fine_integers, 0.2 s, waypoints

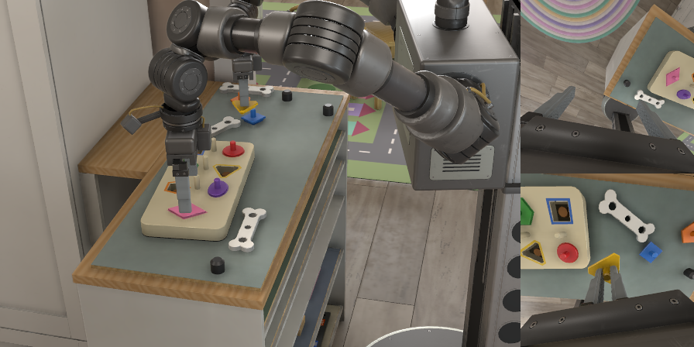R 472 -279 130, 0 0 -100, 7 -100 0, 13. L 541 330 259, 0 0 -100, 0 -100 0, 110. Base. Camera 366 1593 1024, 3 -86 -51, -100 -2 -4
47159,-27872,13044,31349,1101,-60,1266,54052,33023,25877,-31414,-3,0,11000,0,0,0

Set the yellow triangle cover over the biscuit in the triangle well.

48467,-21606,13029,31399,1100,-30,676,54041,33006,25892,-31420,-3,1,11000,-3,0,3
